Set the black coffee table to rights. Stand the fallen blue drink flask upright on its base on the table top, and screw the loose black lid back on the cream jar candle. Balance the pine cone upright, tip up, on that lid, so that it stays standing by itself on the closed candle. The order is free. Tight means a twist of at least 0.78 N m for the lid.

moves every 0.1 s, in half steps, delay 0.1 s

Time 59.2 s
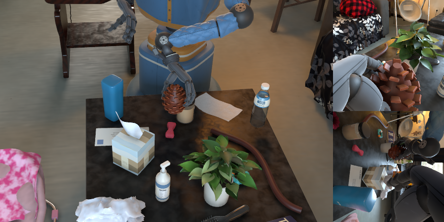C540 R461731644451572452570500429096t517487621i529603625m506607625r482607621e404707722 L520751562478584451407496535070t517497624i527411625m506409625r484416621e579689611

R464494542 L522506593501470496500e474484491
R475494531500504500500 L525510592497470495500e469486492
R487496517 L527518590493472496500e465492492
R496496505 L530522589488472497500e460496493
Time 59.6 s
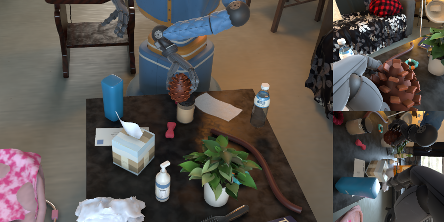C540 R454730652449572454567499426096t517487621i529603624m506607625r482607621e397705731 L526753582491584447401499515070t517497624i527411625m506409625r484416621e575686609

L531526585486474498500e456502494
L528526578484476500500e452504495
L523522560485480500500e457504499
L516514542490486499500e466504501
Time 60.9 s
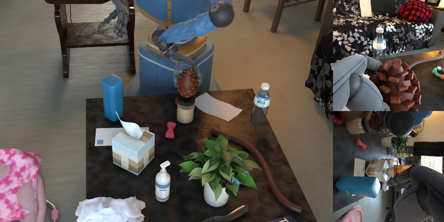C540 R453730652449573454567500426096t517487621i529604624m506607625r482607621e397705732 L533764603505576435400500492070t516497624i527411625m506409625r484416621e560687608

L500508500
hold
hold
L501498502
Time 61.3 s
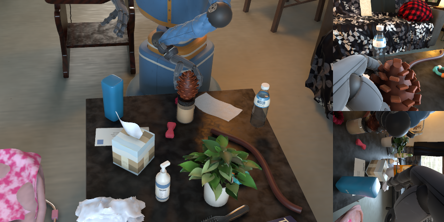C540 R454730652449573454567500426096t517487622i529604624m506607625r482607621e397705732 L534766603505576435400500492070t517497624i527411625m506409625r484416621e559688608

hold
Lt501494501i500504501m500503500
Lt500498500i500501500m500501500
L499496502t500501500i500499500m500499500
L499494502m500498500r500498500
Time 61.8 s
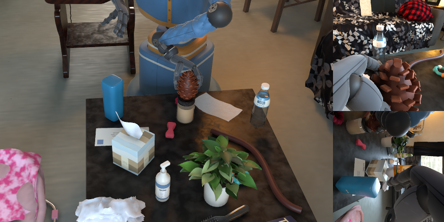C540 R453730652449573454567500426096t517487622i529604624m506607625r482607621e397705732 L534766603505576435400500492072t517498624i527411625m506409625r484416621e559688608

Lt500502500i500498500m500498500r500497500
Lt500502500i500497500m500497500r500497500
Lt500505500i501493500m500494500r499493500
Lt500510499i501489500m500490500r499487500
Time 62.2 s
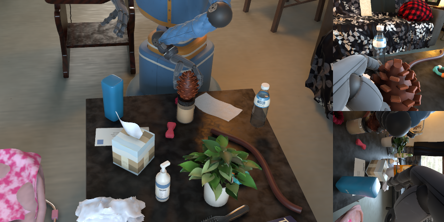C540 R453730652449573454567500426096t517487622i529604624m506607625r482607621e397705732 L533766603505576435400500492077t517501624i528408625m506406625r484413621e559687608

L501496504t500514497i501486498m500486499r498480499
L500492516t500516494i502485494m500484495r498480496
L497488532t500517493i502485492m500484493r499485495
L496484546t500516491i501487491m500486491r498483489e477498502
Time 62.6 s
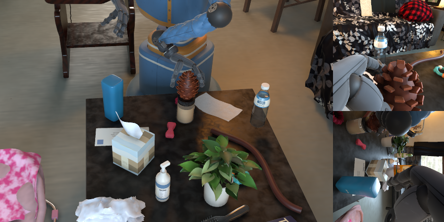C540 R453730652449573454567500426096t517487622i529604624m506607625r482607621e397705732 L533765605505576435400500492096t517517620i529390621m506389622r482390619e559688608

L495480555t500511492i501489492m500489492e463488500
L494472561r499492494e452480500
L495466565e444476501
L496462569e439472504
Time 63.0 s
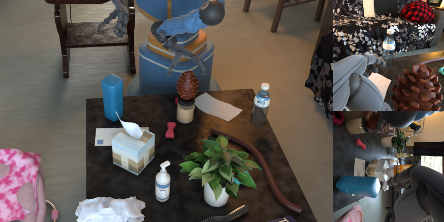C540 R453730652449573454567500425096t517487622i529604624m506607625r482607621e397705732 L532760617505576435400500493096t517528615i531377612m506376613r480376609e552686608

L496462569e433470509
L495468555e439470510
L496478536500498500500e454476508
L499488518e476486506
